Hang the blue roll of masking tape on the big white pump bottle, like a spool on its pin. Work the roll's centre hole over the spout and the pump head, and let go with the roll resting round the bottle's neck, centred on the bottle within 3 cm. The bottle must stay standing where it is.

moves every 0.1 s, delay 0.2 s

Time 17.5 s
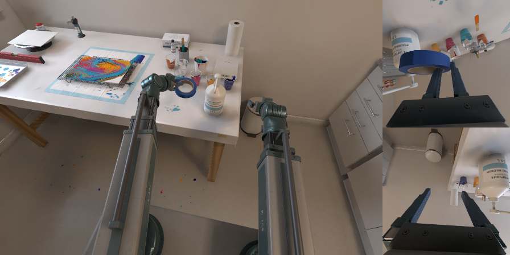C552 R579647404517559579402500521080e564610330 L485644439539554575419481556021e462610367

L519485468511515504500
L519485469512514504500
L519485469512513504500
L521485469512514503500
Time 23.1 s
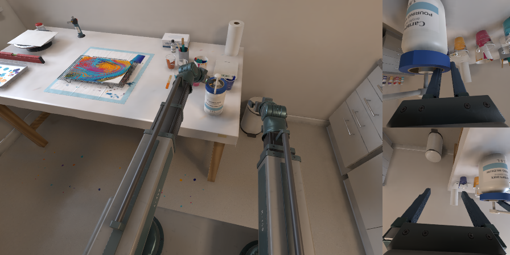C552 R579647404517559579402500521080e564610330 L525652452546566559421500562021e491610390

hold
hold
hold
L501499498500501500500
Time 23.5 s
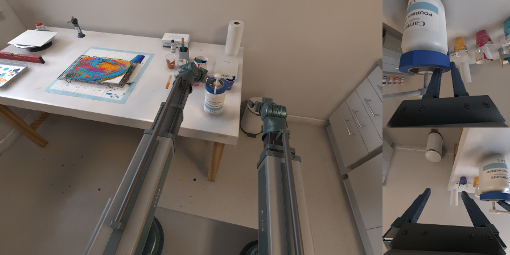C552 R579647404517559579402500521080e564610330 L525652452546566559421500562025e491610390

L500498498
L500495498502500498500
L500490497504500497500
L498485496506500495500
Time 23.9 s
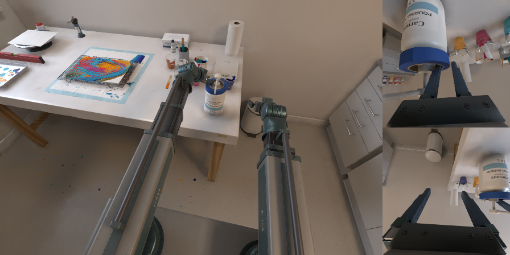C552 R579647404517559579402500521080e564610330 L525652452547566559422500562027e491610390

L496482494508500494500
L492479489509500493500
L488479483508500493500
L482486473505500496500
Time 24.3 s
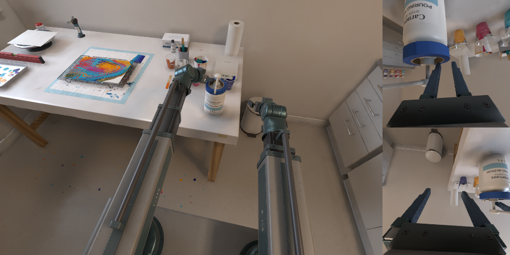C552 R579647404517559579402500521080e564610330 L524646450551556565422500562027e488610385

L476493464502500498540
L474497459501500499540
L475498459500500500540
L478499464500500500540
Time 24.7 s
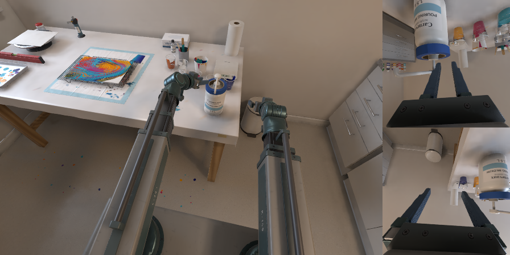C552 R579647404517559579402500521080e564610330 L515641437554549568422501562027e479610371

L483499472500500500540
L491499484500501500540
L497499495500500500530
hold
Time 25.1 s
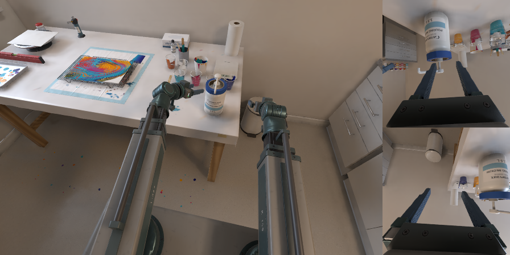C552 R579647404517559579402500521080e564610330 L507641423554549568422501562058e471610356

hold
L500499499
hold
hold
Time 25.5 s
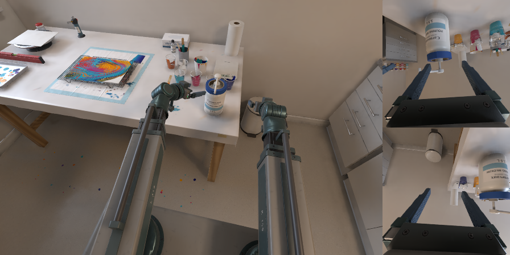C552 R579647404517559579402500521080e564610330 L507641423554549568422501562080e471610355

hold
hold
hold
hold
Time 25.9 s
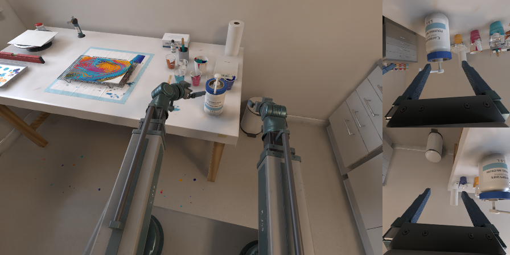C552 R579647404517559579402500521080e564610330 L507641423554549568422501562080e471610355

hold
hold
hold
hold
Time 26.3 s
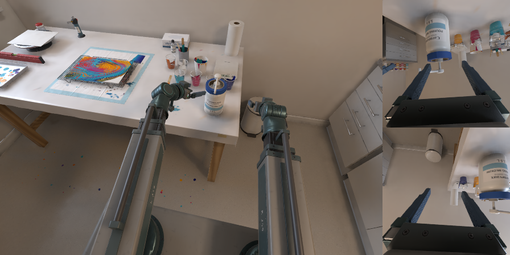C552 R579647404517559579402500521080e564610330 L507641423554549568422501562080e471610355

done
